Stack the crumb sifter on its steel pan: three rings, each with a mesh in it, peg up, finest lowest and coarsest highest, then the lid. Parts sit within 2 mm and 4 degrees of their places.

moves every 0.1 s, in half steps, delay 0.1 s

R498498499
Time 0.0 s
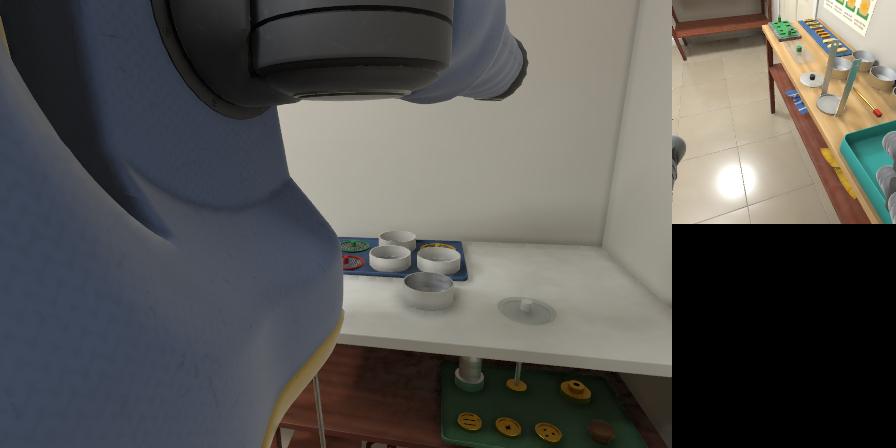C517 R404532469431558543555504583152t500408677i515590678m485590678e572486446

B499504500
B497514500
B494527500
B491539500
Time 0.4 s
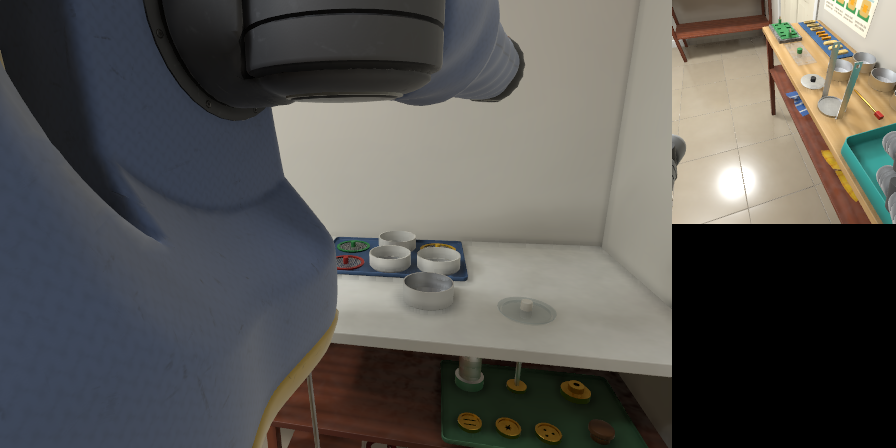C517 R401532470430558543555505583152t500408677i515590678m485590678e570486447

B488548500
R494500499 B487554500
B486557500
B486557500
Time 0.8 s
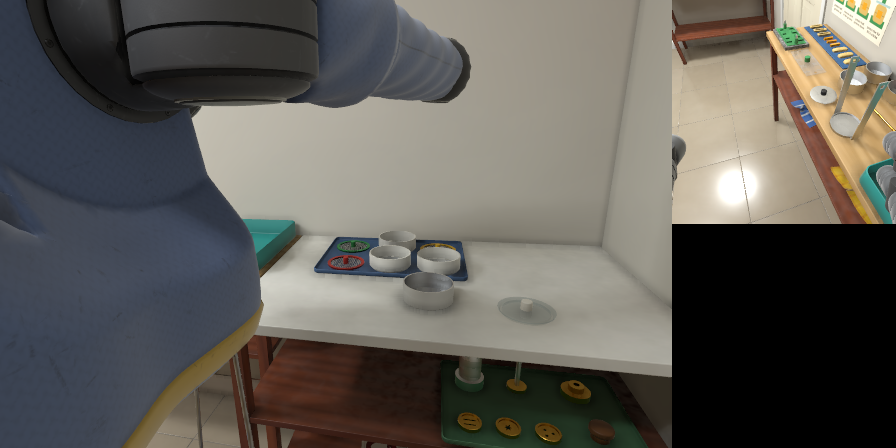C517 R377533475431558543555504584152t500408677i515590678m485590678e549486452

B488553501
B490545501
B492535500
B494523500
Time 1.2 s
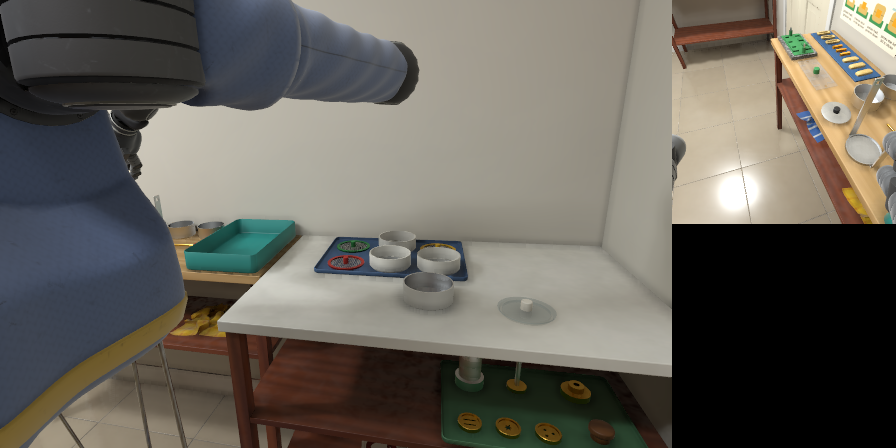C517 R355533481431558543555504584152t500408677i515590678m485590678e526486457

hold
hold
hold
hold
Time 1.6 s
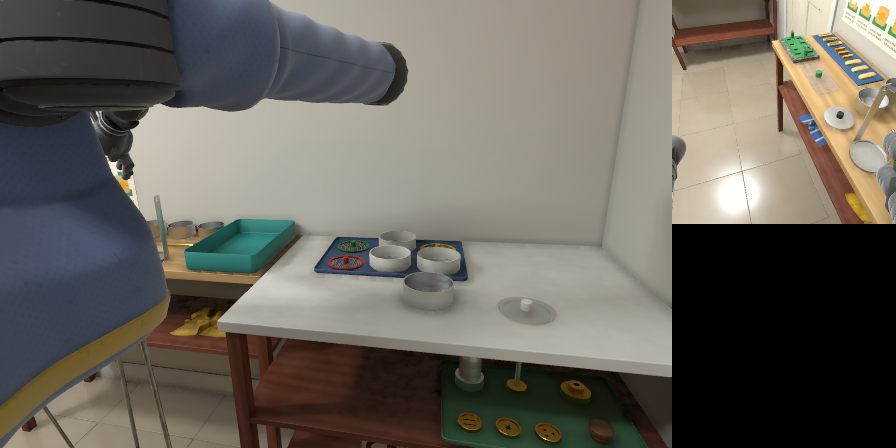C517 R352532481430558543555504584152t500408677i515590678m485590678e521486458

hold
hold
hold
hold
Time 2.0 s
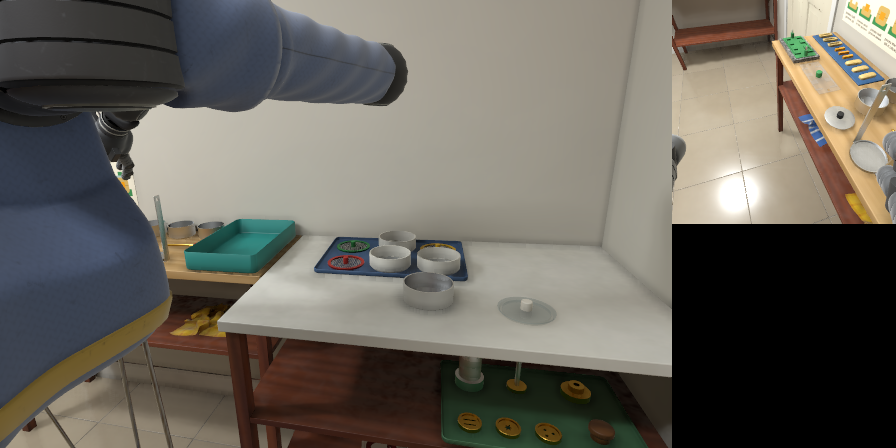C517 R352533481431558543555504584152t500408677i515590678m485590678e520486458

hold
hold
R518502506498506499500t500504500i500496500m500496500
R543506514496512499500t500512500i500488500m500488500
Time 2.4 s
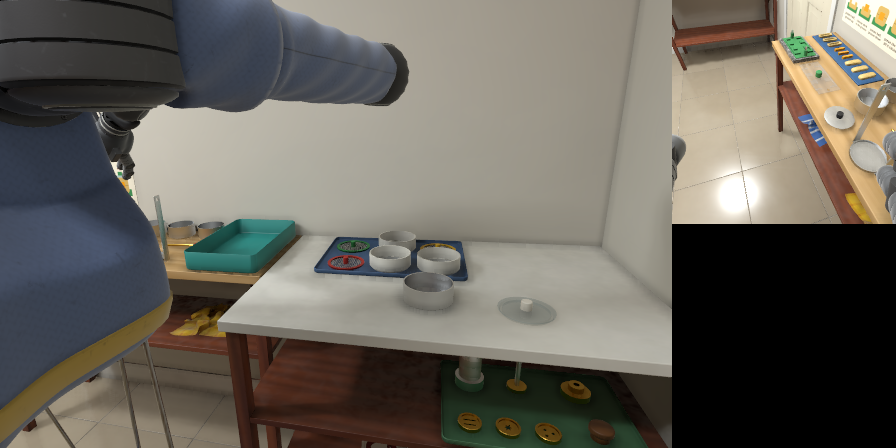C517 R353533481431558543555505583152t500408677i515590678m485590678e521486458

R569510522495516497500t500503501i500498501m500498501
R585514529495518497500t500500499i500500499m500500499
R592514531493520498500t500501499i500497499m500497499
R590516532493518498500i500497499m500497499
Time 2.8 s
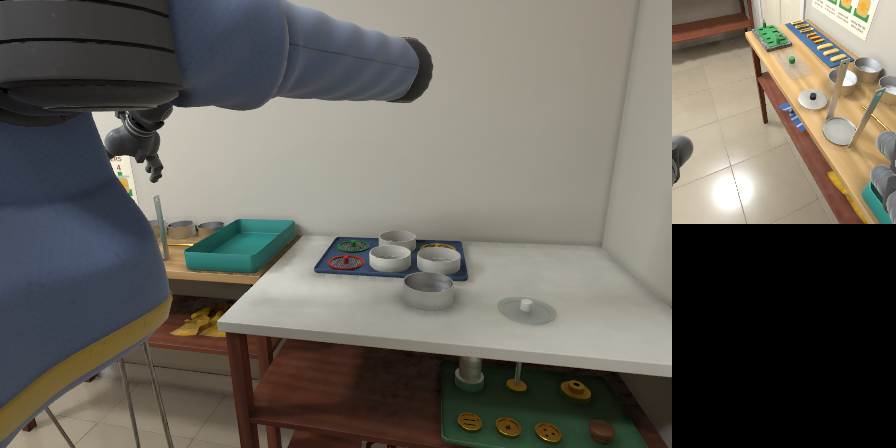C517 R370536487437561549565507575148t500414677i515584679m485584679e531485451

R588516532495518497500t500504500i500496500m500496500
R588518532495520495500i500499500m500499500
R590518530493520496500t500505502i500495501m500495501e554492452
R590518530493518498500t500499500i500499500m500499500e557494445
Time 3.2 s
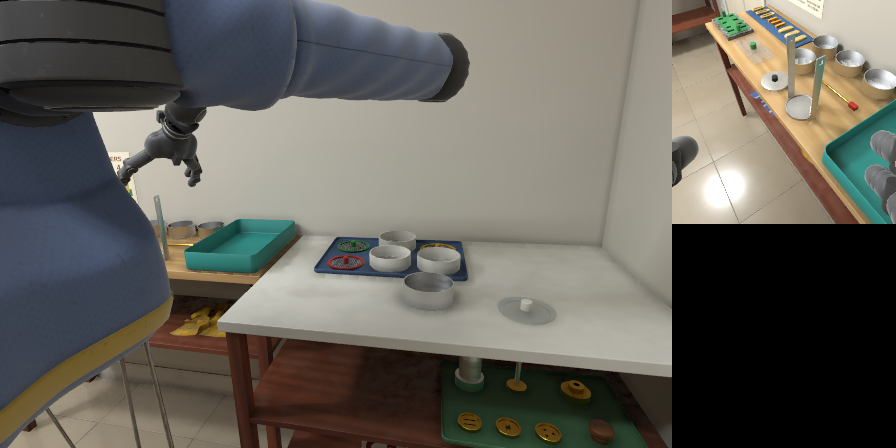C517 R391540495446564554576509565138t500419677i515580678m485580678e544485441

R590518532495518497500t500503501i500496501m500496501e550502445
R590518532495520495500t500500499i500501500m500501500
R590520532493520496500t500502500i500498500m500498500
R588522532493518496500t500498499i500502499m500502499
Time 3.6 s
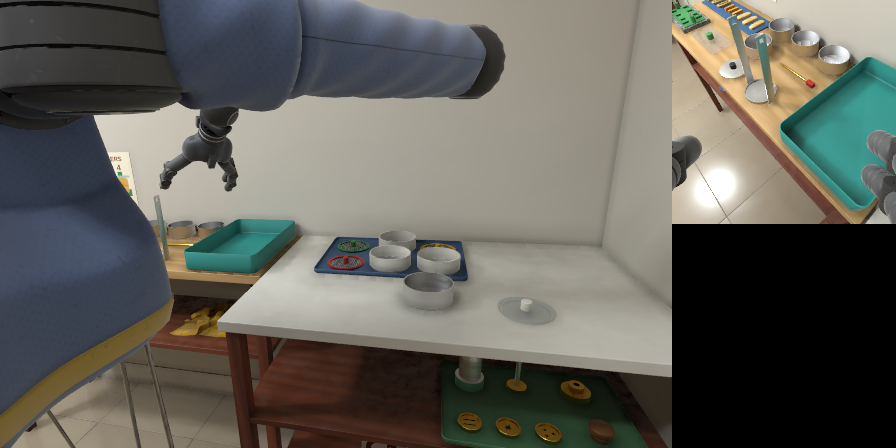C517 R412544503455568558584510553134t500421677i515577679m485577679e555485430

R588522532495518497500t500499499i500501499m500501499
R588520530495520497500
R590520530495520497500e532498455
R588522530493518496500
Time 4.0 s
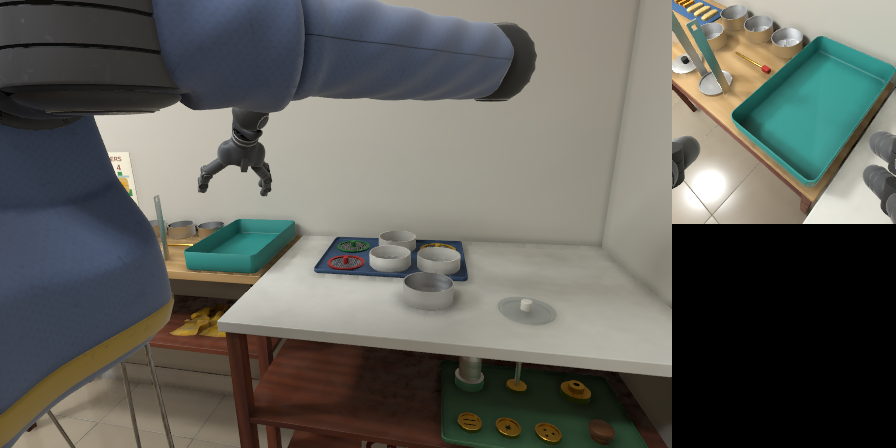C517 R432550510465571561591511540136t500420676i515578678m485578678e563486420

R588524532493518496500
R588524532495520497500
R590520530495520497500
R588520530495518495500
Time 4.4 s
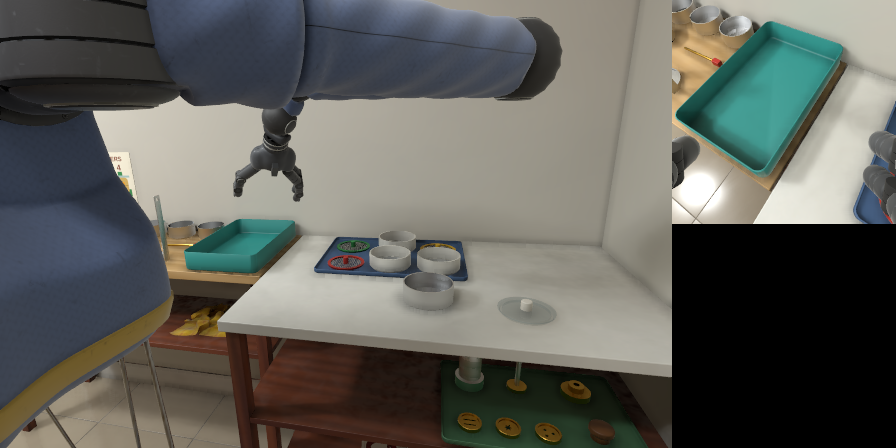C517 R453556518475575561596511526136t500420676i515578678m485578678e569486412

R588522532495518495500
R586522533493520498500
R588522530493520498500
R590522530495518495500
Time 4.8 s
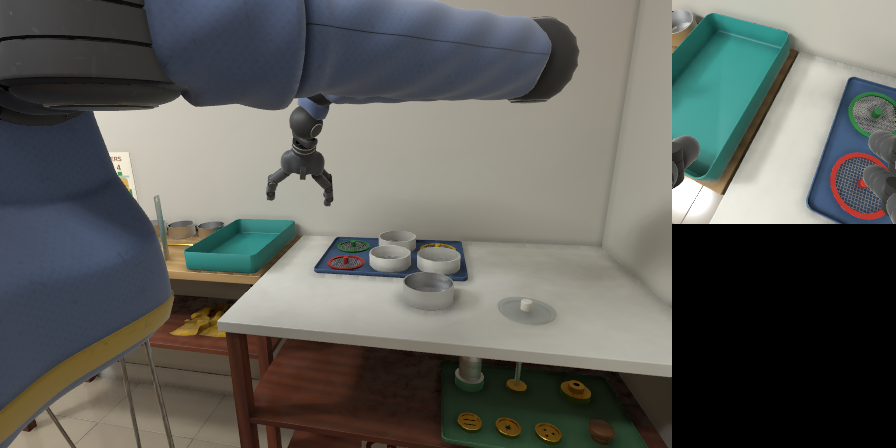C517 R474561526485578560599510512136t500420676i515578678m485578678e572487407

R588522532495518495500e509502487
R588522532495520497500e506498490
R590522532495520497500
R590522532495520495500
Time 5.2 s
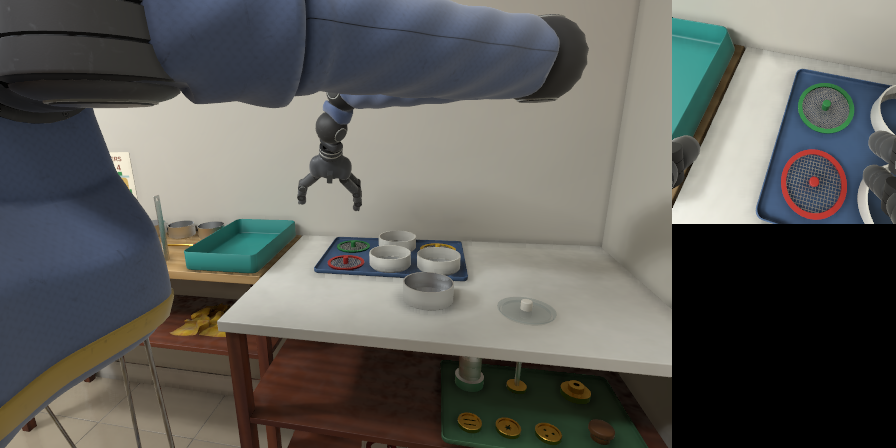C517 R494567533495581558600508497136t500420676i515578678m485578678e573487405

R590522532495520495500
R588522532495520495500
R588520532495518497500
R588520532495518497500
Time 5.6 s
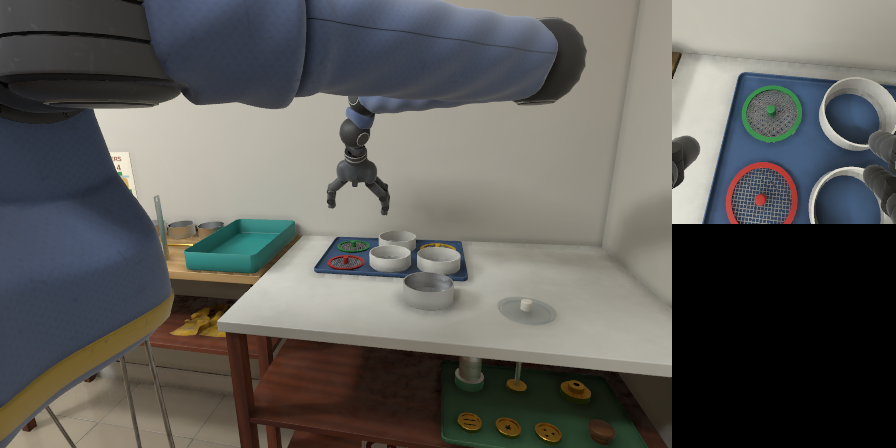C517 R515573541505584554598506483136t500420676i515578678m485578678e573488405

R588520530495520495500
R586520531493520496500
R581518530493518496500
R574516527495518497500
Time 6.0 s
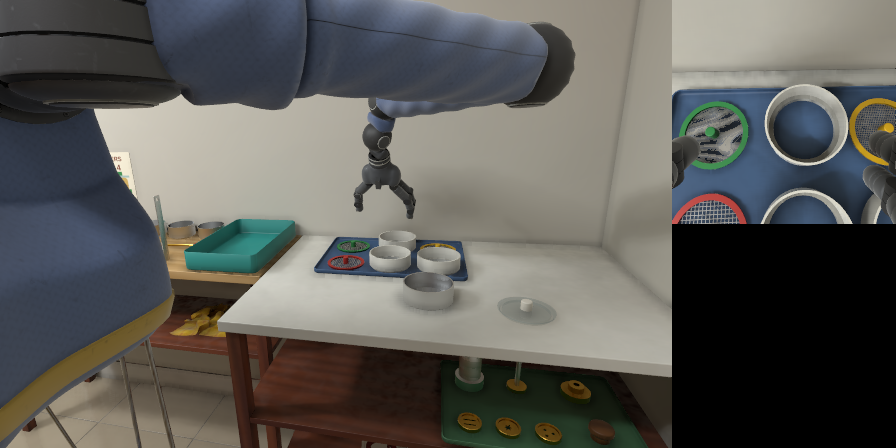C517 R536578548514586548595503469136t500420676i515578678m485578678e571488408

R555510522497516497500
R534506512497512497500
R515500504
hold
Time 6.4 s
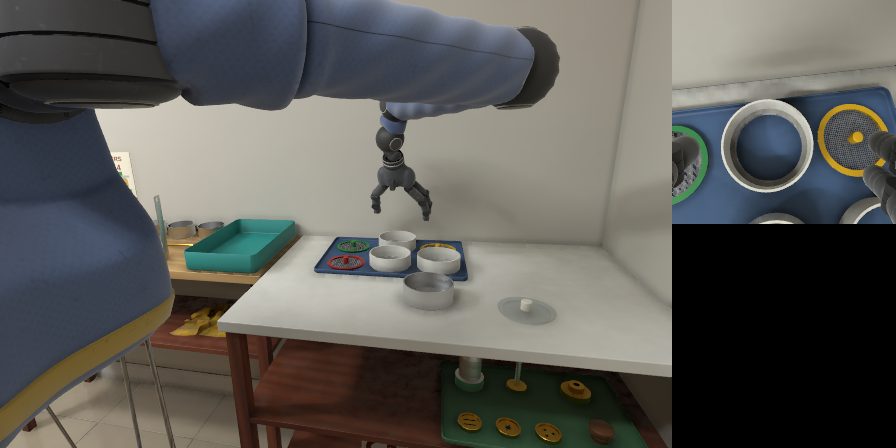C517 R548581552519588544591500459136t500420676i515578678m485578678e568489413

hold
hold
hold
hold
R496496501
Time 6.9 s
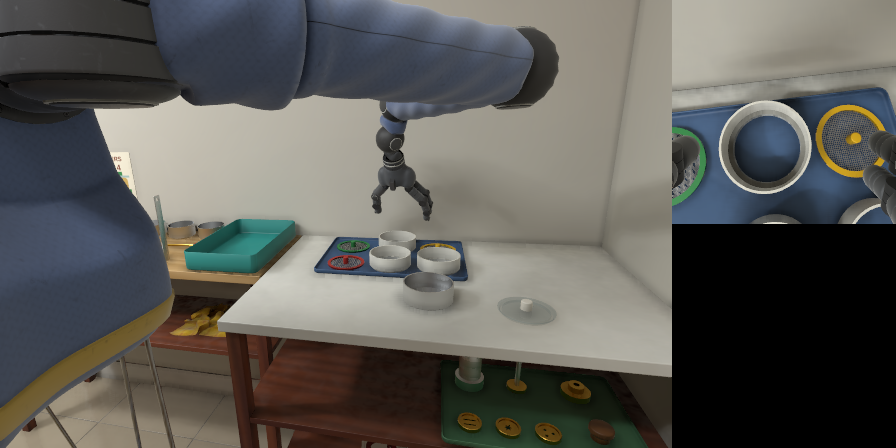C517 R548581552520587544591500459136t500420676i515578678m485578678e568489413

R494494499
hold
hold
hold
R496516507
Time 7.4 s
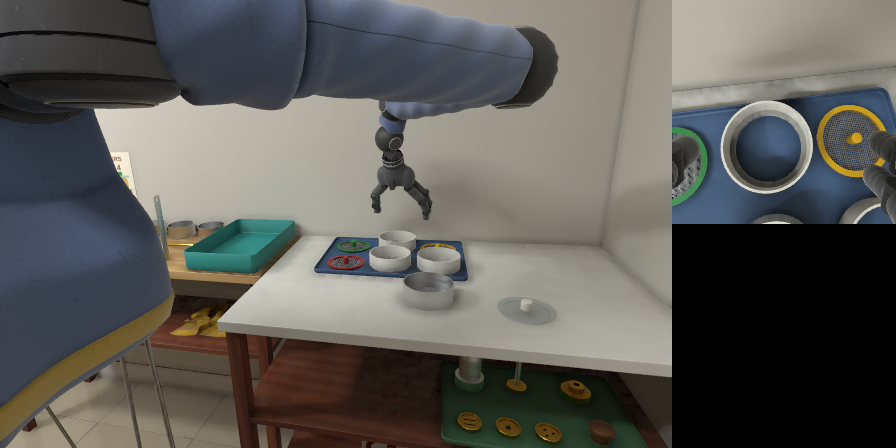C517 R547581553520587544591500459136t500420676i515578678m485578678e568489413

R494536516
R492544518
R492540516
R492536516
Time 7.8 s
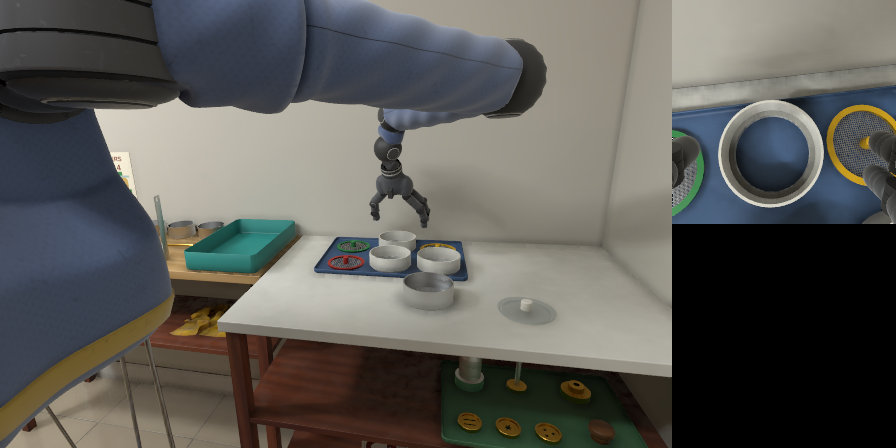C517 R546589556520588544591500459136t500420676i515578678m485578678e566492416

R491536514
R494534508
R497530503
R498534499
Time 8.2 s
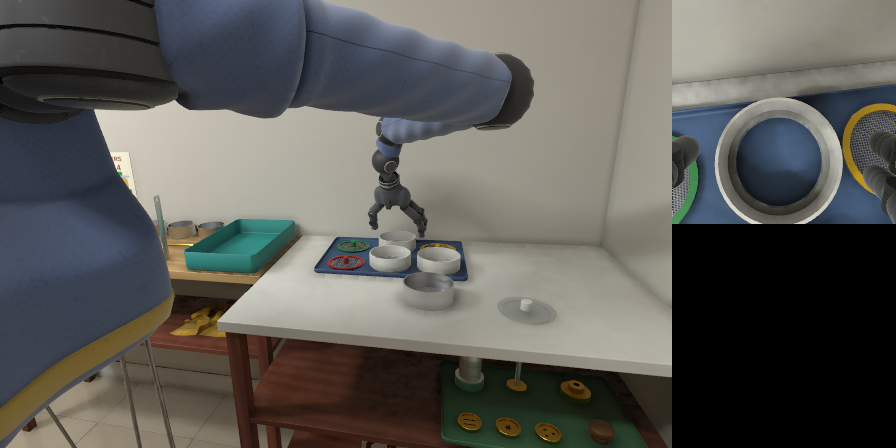C517 R545597559520588544591500459136t500420676i515578678m485578678e563497419

R498542499
R498538499
R498526499
R498510499
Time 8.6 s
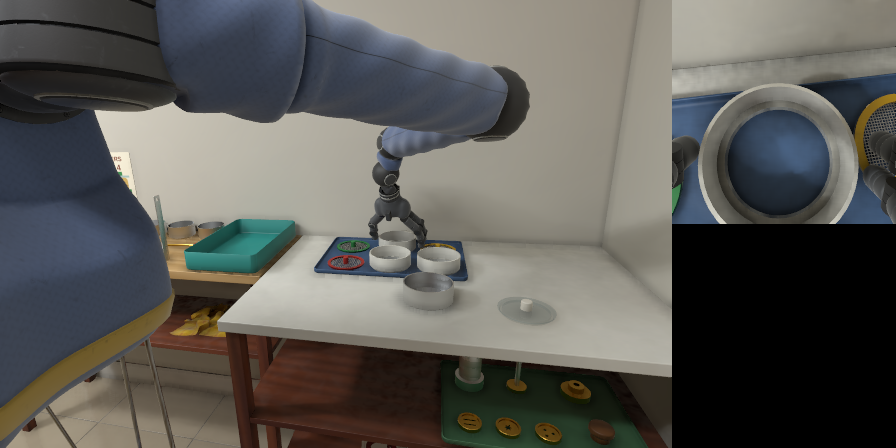C517 R545606559520587544591500459136t500420676i515578678m485578678e562502420

R498500499
hold
R498498499
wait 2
Rt500510500i500491500m500491500
Rt500513500i500487500m500487500
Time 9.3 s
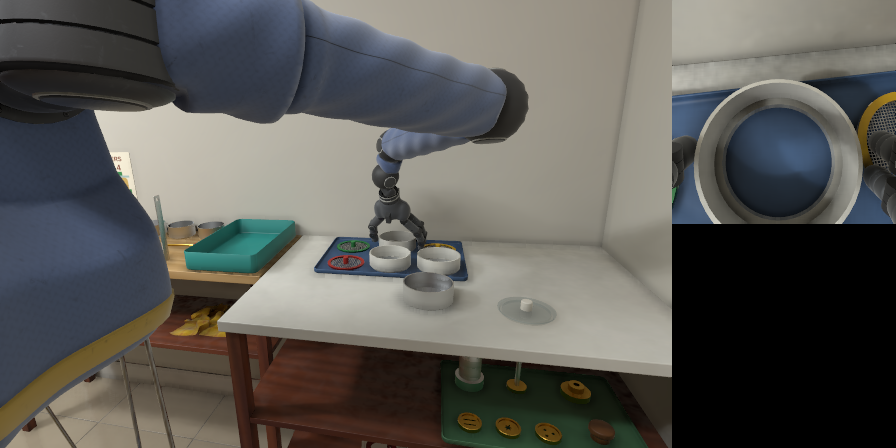C517 R545607559520587544591499459135t500420676i515578678m485578678e562502420

Rt500511500i500488500m500487500
Rt500497501i500499501m500498501
Rt500499501i500498501m500498501
Rt500505501i500495501m500497501
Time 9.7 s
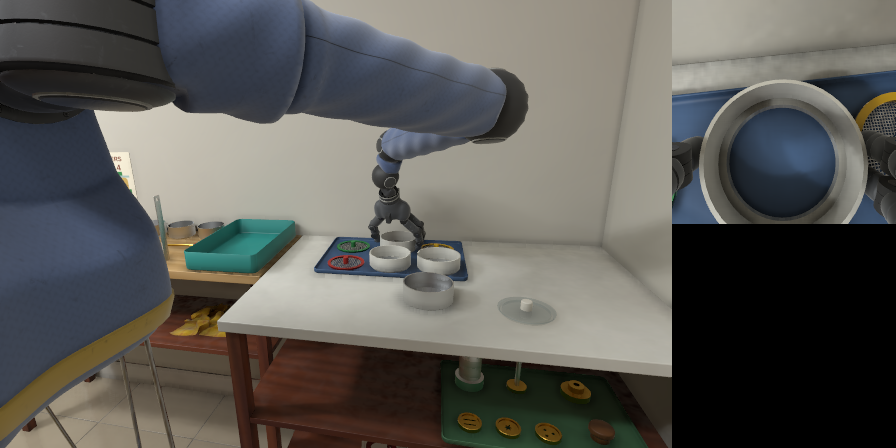C517 R545607559520587544591500459119t500428677i515569678m485569678e562502420

Rt500511501i500491501m500491501
Rt500510501m500491501
R498488499t500510500i500491500
R498474499500502500500m500492500
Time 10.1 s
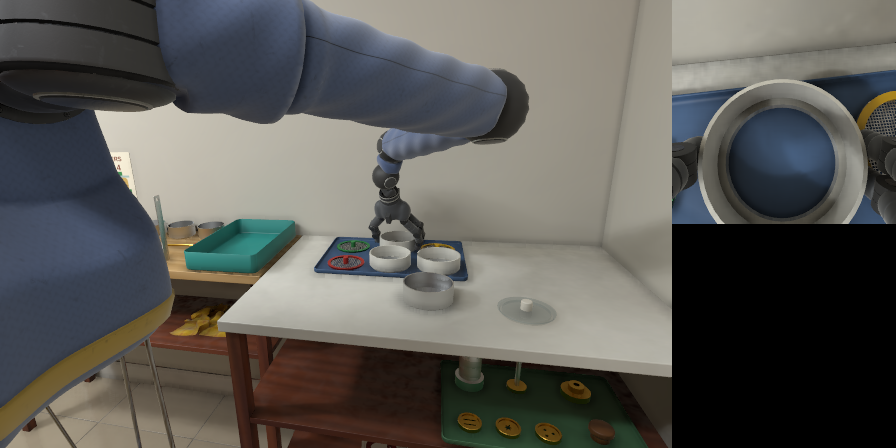C517 R545607559520587544591500459114t500430677i515566679m485567678e562503420

R498454499500504500500
R497436495500506500500t500510501
R496432474500506500500
R500442442500506498500
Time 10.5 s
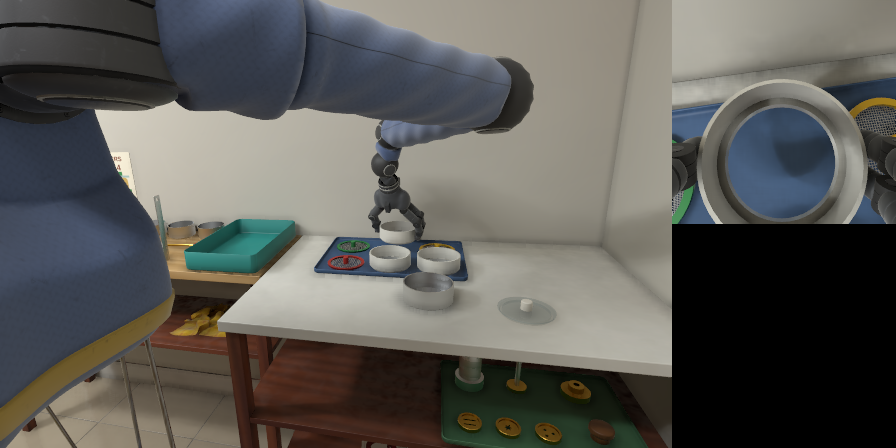C517 R545597558521587544590500456113t500430677i515566678m485566678e563498419

R505458417500506498500
R504470406500504500500
R503478403498506500500
R503482403498506500500e534488436
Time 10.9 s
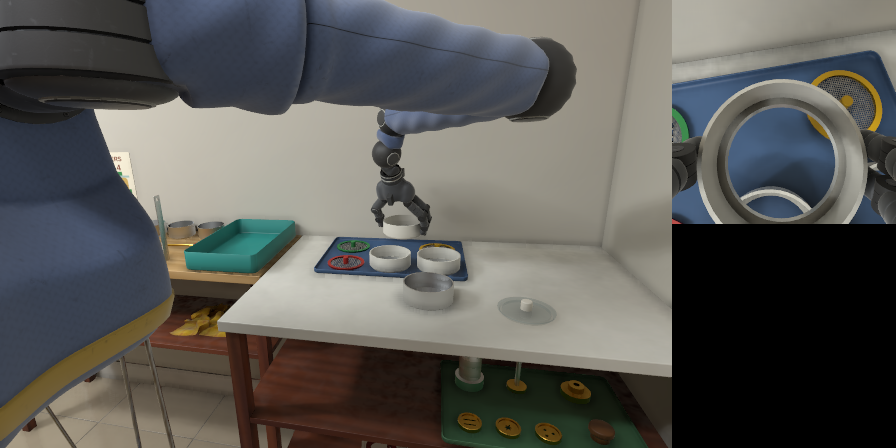C517 R547589539524587544588500452113t500430677i515566678m485566678e572494407

R504486404498506500500e535490432
R504488404498506500500e533496430
R503488403498506500500e530496429
R503490403498506500500e530496427
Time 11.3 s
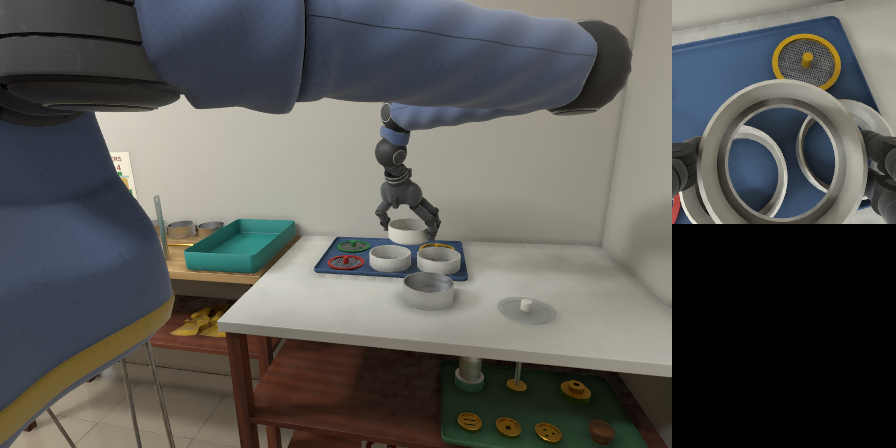C517 R548586518526587542586500448113t500430677i515566678m485566678e580491391

R503490403498506500500e527498426
R503492403498506500500e525498424
R503494403498506500500e521494425
R503494403498506500500
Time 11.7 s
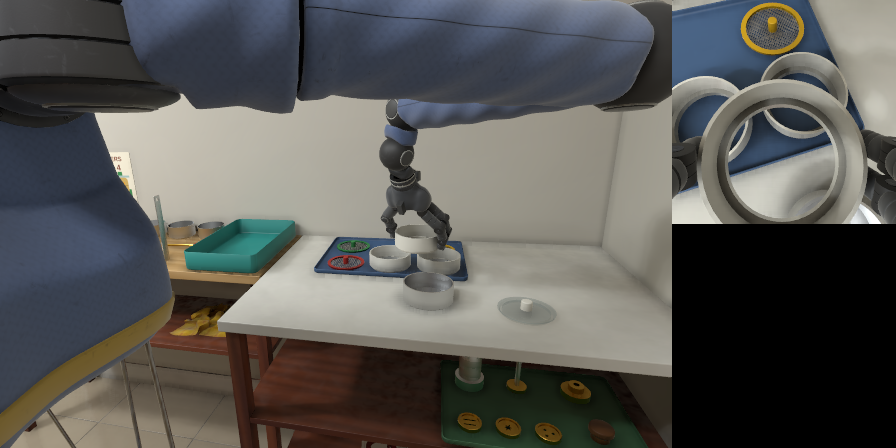C517 R550584496527587541583500445113t500430677i515566678m485566678e586490375

R504496404498506500500
R503500411498506500500
R501500428498506500500
R499500447
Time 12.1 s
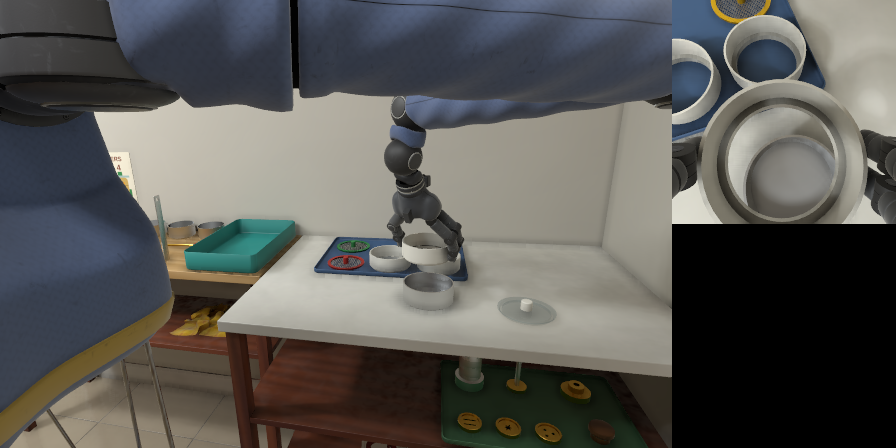C517 R551584477529587540581500441113t500430677i515566678m485566678e590489358

R498498467
hold
hold
hold
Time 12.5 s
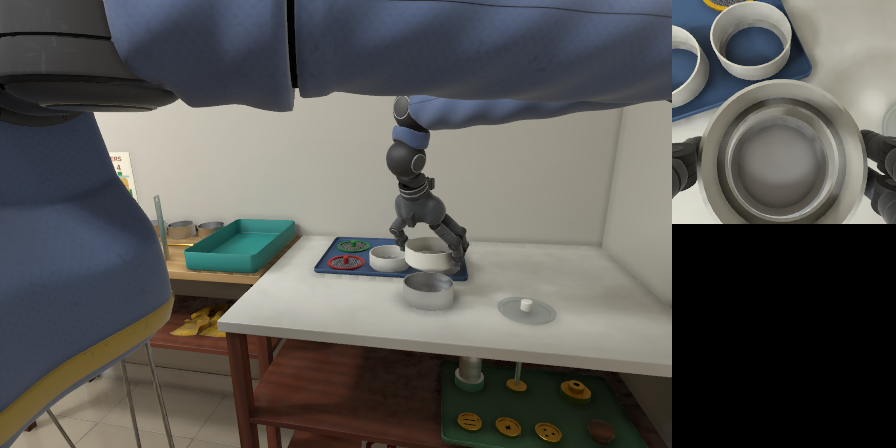C517 R552584471529587539580500440113t500430677i515566678m485566678e590489352

R498498499
hold
R498496499
hold
hold
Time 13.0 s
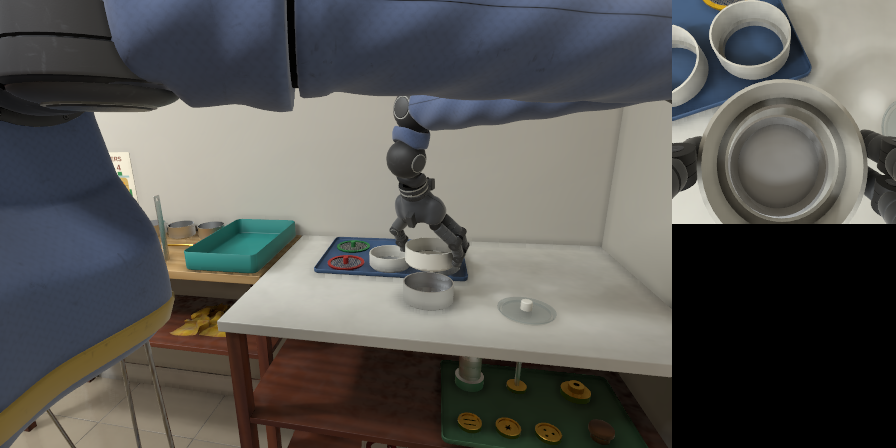C517 R552584471529587539580500440113t500430677i515566678m485566678e590489352

R494510499
R489524498
R491538498498502500500
R495544497e499518502
